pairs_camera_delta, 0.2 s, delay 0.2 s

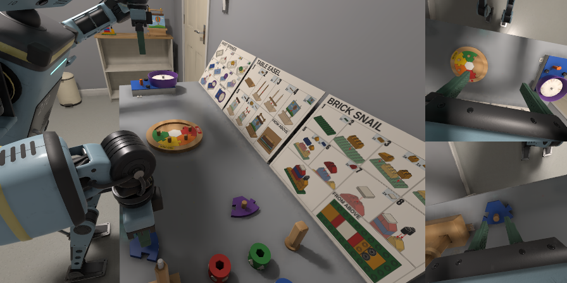R -149 196 447, -7 81 58, -36 -56 75, 36. L -262 -351 763, -7 81 58, -29 -57 77, 110. Base. Camera 488, 7 -81 -58

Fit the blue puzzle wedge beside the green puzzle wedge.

R: position x=-1 y=+32 z=+23 rotation rx=+0.0 ry=-0.1 rz=+0.1 | L: position x=+0 y=+0 z=+0 | base forward=+0 left=+0 turn_left=+0.0
